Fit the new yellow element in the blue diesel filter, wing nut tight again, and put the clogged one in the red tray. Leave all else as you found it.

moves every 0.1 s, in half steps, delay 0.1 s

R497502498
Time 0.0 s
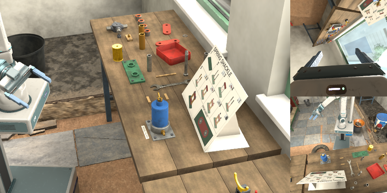C535 R407696531584531456553465577110e334640633

B504500500
B516500500
B531500499
R503502499 B545500499
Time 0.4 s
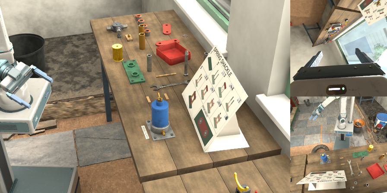C535 R410696530584531456553464577110e336640633

B555500499
B559500499
B558500499
B553500500
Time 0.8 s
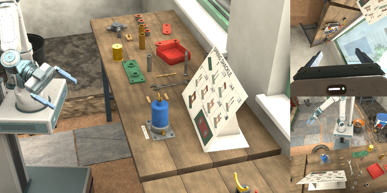C535 R435696529584531456554464577110e363640631

B544500500
B530500500
B514500500
hold
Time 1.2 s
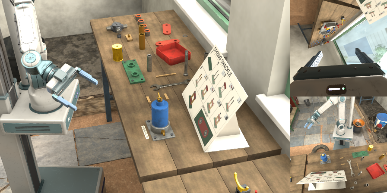C535 R451697528584532456554465577110e378640630

hold
hold
hold
hold
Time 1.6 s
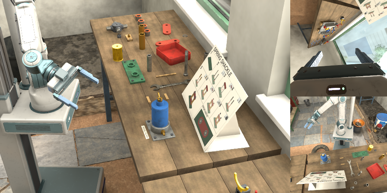C535 R449696528584532456554465577110e377640630

hold
hold
R519506504499494506495
R535514507496486514487
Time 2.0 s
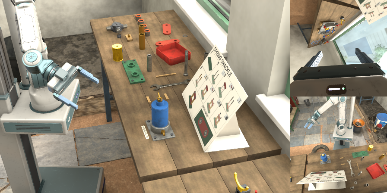C535 R450697529584533457553466578110e378640629

R551520512493480519500
R558524516493476524491
R561526523492474525500
R563528524491472527492
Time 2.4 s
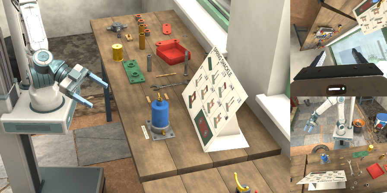C535 R461701531584543468545476586088e380639625

R561528527491472527500
R556526527493474526491
R554526530493474526500
R553526532492474525491
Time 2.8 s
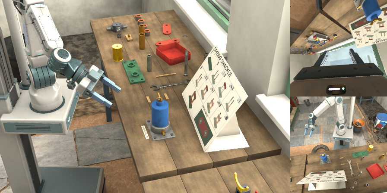C535 R473706537580557481531489595071e384640619

R552526534492472525500
R549524534491472527492
R547524535491474527500
R545522538492474525491
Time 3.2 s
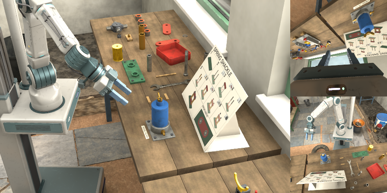C535 R485713545568573493510501600054e391641612

R543520542493472526500
R540520543493472526492
R537518543491474527500
R536516545491474527491
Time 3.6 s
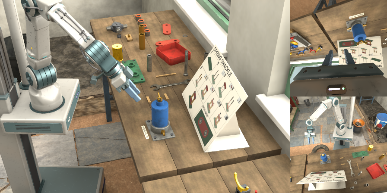C535 R493717554553585501489506599037e397643608

R533512546492472525500
R531514546492472525492
R528512550492474525500
R527508551492474525492
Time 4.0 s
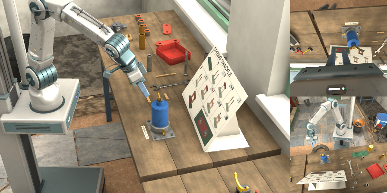C535 R500719563536593504468508594020e405645605

R524508549492474528500
R521508547492474528495
R521508547492474525500
R516510547493474524495e541518494
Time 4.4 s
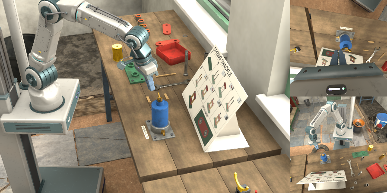C535 R504721574516599503449505586004e415648605

R511512539494476522500
R507514527496482519500
R506516517496486514500
R503516511497490510500
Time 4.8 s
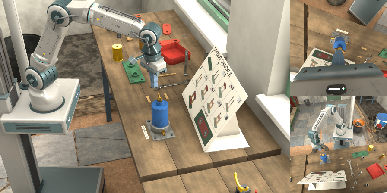C535 R506723580503600501438501578000e421651604

R500512504
hold
R498500499500500500500
hold
R500502500
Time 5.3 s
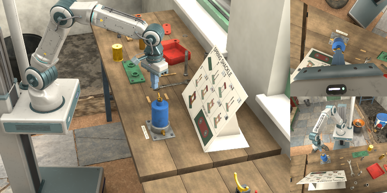C535 R506725580500600500435500576000e423652604

R499518502
R499536502
R499550502
R497554501
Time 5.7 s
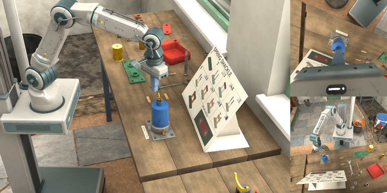C535 R506730581500600500435500576000e423653604

R497548501
R501538498
R507524492
R512512484
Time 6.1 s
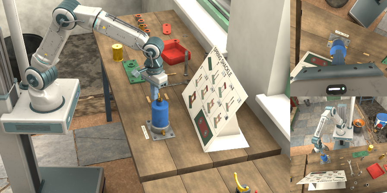C535 R506740581500600500435500576000e425654603

R520502482
R527500486
R536500494
R542500504
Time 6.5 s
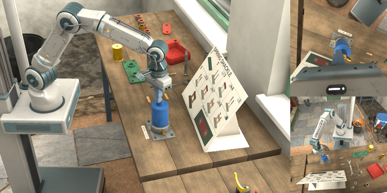C535 R511740578500600500435500576000e429657601

R542500523
R537500543
R516498559e505498515
R490498564
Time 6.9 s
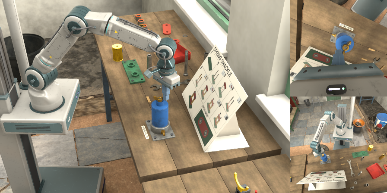C535 R519740585500600500435500576000e435660603

R457498549
R440498529
R437498492
R448498462
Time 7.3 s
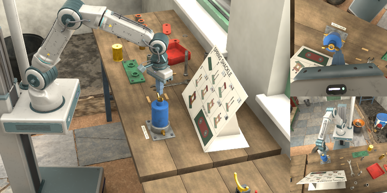C535 R508740591500600500435501576000e426654606

R471500448
R492500451
R508500463
R512500477
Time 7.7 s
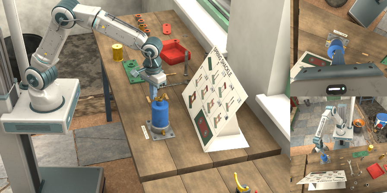C535 R505740582500600500435500576000e425654603

R508500486
hold
hold
hold
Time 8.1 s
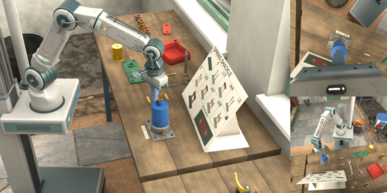C535 R506740580500600500435500576000e426654603

R513498489
R528498480500502500500
R550498486500504500500
R563500508500506500500
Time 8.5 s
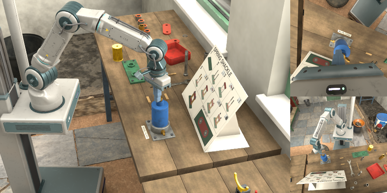C535 R512740577500600500437500577000e431658601

R552500541500506500500
R527500563500506500500e513504517
R489498568498506499500
R459498557
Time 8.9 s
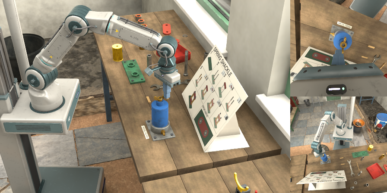C535 R518740587500600500440500580000e434659604

R439498528501504498500
R431498494503506499500
R444500457502508501500
R470500438
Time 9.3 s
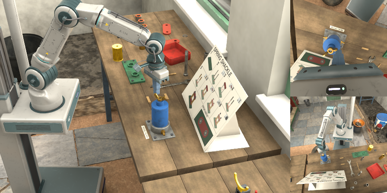C535 R507739589501600500442500582000e426653607

R508500432499506502500
R539500442499506502500
R561500469500506500500
R568500503500506500500
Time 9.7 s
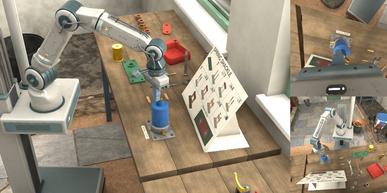C535 R510739577500600500446500584000e428655603

R554500542498506499500
R533500566498504499500
R496498570501504498500e486484524
R462498559501506498500e462468521
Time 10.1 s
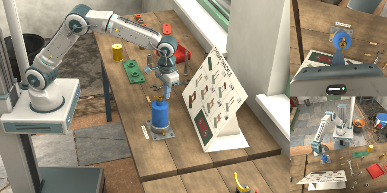C535 R519739586499600500449500586000e436660604

R437498527500506500500
R431498498500506500500
R445500460500506500500
R468498437500506500500
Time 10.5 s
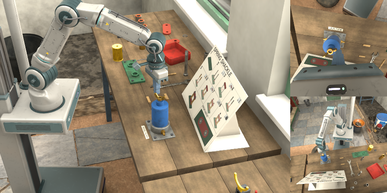C535 R507739590500600500453500588000e426653608

R504500430502506501500
R538500441502506501500
R561500469499506502500
R569500502497506501500
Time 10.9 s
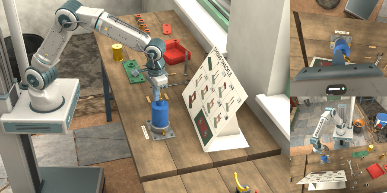C535 R509739577500600501457499590000e428655603

R555500540498504499500
R533500562501504498500
R497498568501506498500
R464498560500506500500
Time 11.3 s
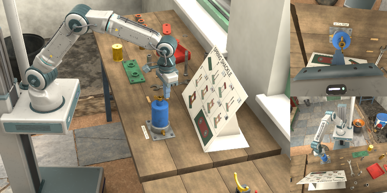C535 R518739585500600500460500592000e436660604

R440498534500506500500e447462515
R431498498500506500500
R443498459500506500500
R467498438500506500500
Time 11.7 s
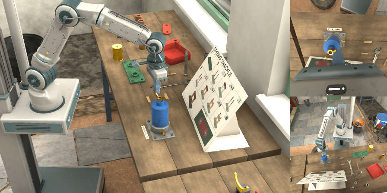C535 R506739588500600500464500593000e425652608

R503500432500506500500
R534502439501506503500
R559500468499506502500
R569500502500506500500
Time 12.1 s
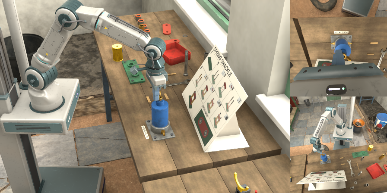C535 R511739577499600500468500595000e431657603

R558498539
R534500560498504499500
R498500566498506499500
R464498560500506500500
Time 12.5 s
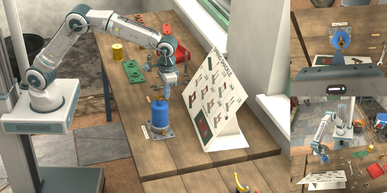C535 R518739585500600499471500596000e436660605

R449498535501506498500
R446498508501506498500
R458500489
R473500484501504503500
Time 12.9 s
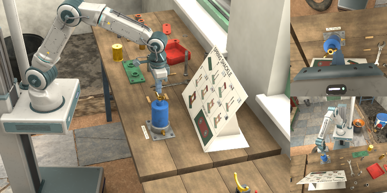C535 R509738591501600500475501597000e428654610

R487500487
hold
R499498497500500500500
hold
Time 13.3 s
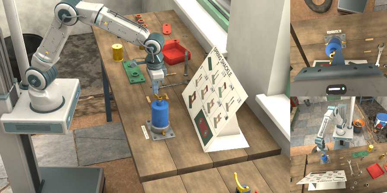C535 R507738589500600500477500597000e426653610

hold
hold
hold
R499500497
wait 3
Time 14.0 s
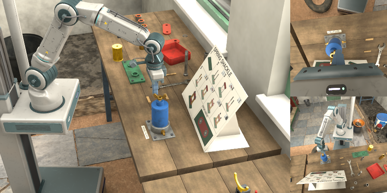C535 R507738589500600500477500597000e426653610

R502480501
R504466500e493498496
R514470492
R522490478500500500540
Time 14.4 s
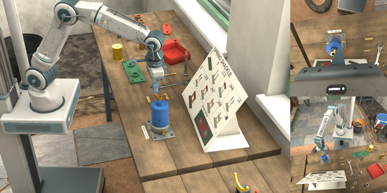C535 R507735589500600500477500597000e425652609

R523504477500500500540
R516512481500500500525
R508524491
R505534496
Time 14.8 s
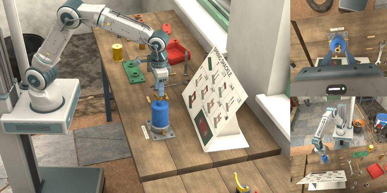C535 R511734584500600500477500597044e429655607

R500534500
R499522502
R499510502
hold
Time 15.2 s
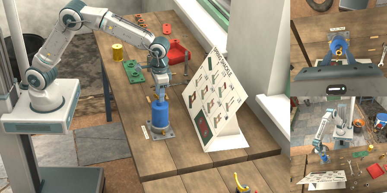C535 R511741584500600500477500597044e431656606

hold
R500500500500500500460
R500500500500500500460
R500500500500500500460
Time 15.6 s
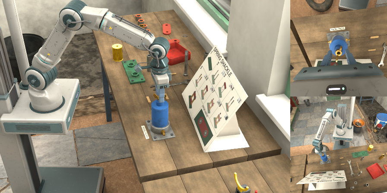C535 R512741584500600500477500597029e431656606

R500500500500500500480
R500500500500492500500
R500498500500454500500
R500498500500414500500
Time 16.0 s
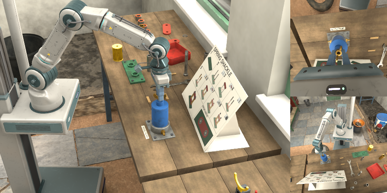C535 R512741584500600500464500593020e431656606

R500496500500394500500
R501496498500390500500e493502473
R501494498500388500500
R501494498500388500500
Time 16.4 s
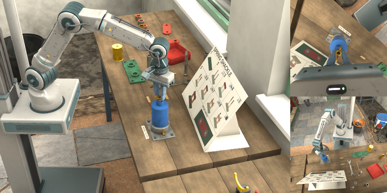C535 R511741584500600500413500549020e430657602

R501494498500390500500
R501494498498390499500
R501492498498392499500e492506474
R501492498500392500500
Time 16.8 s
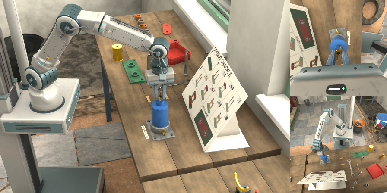C535 R511741584499600500407499463020e428658596

R501492498500392500500
R501492498498392499500
R500496500498392499500
R498500499500400500500e494510471
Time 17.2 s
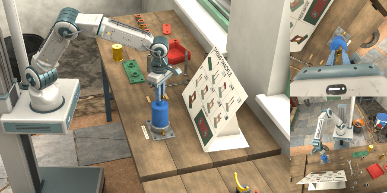C535 R512740584500600499452499412020e427659593

R498500499502436501500
hold
R501500503500496500500
hold
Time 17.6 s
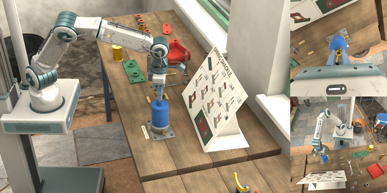C535 R512740584500600500488500401020e427660588

R500496500
R499482502
R496468507
R486476524
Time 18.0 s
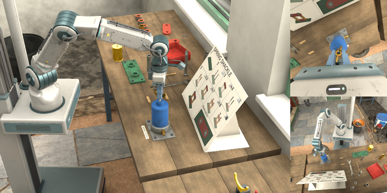C535 R512737584500600500489500401020e426660589

R477498542
R466522564
R459542576
R455560578
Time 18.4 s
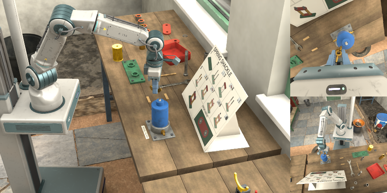C535 R506739594500600500488500401020e422656593

R459574571
R468590558
R476600544e526514495
R484606530e539526486
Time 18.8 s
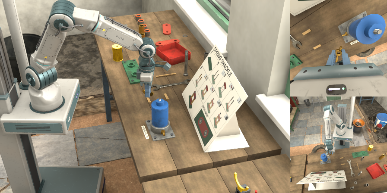C535 R498756608500600500488500401020e422654598

R490604520
R494590510
R498572503
R500550500
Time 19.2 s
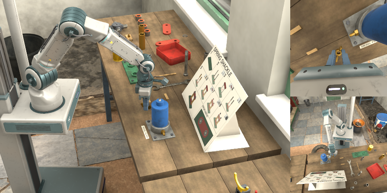C535 R496776612500600500489500401020e430660596

R500532500
R500516500
R500506500500500500518
hold
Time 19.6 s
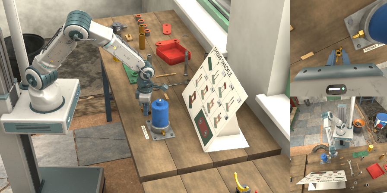C535 R496782612500600500489500401031e435663595

hold
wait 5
R499500502
hold
hold
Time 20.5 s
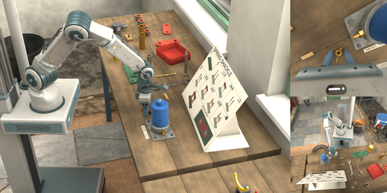C535 R496782612500600500488500401038e435663595

hold
R500474500498500499500
R501444498498500496503
R504418498498502485500
R507408492495506474505
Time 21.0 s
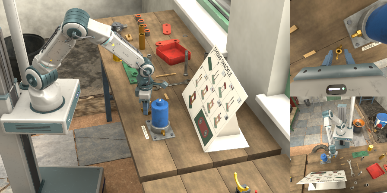C535 R496777612501600499489499401041e432660597

R510406487493508468500e416444536
R511414481493508465508e418452535
R513426471493508465500
R513438466493508465511
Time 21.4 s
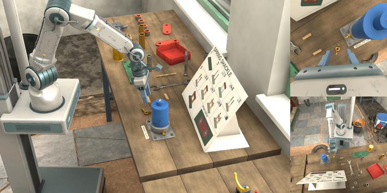C535 R498756609525597494483498402054e411647606

R514452464492508467500
R513464459493508468516
R514476450493508468500
R512484444493508468515
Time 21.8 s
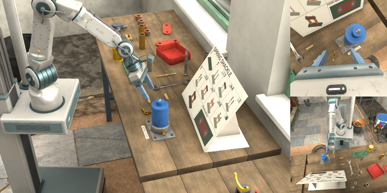C535 R501748602544589488477498403081e404644611

R508490456494506475500
R503494467496504484500
R503498472497504486500
R504500474497504489507
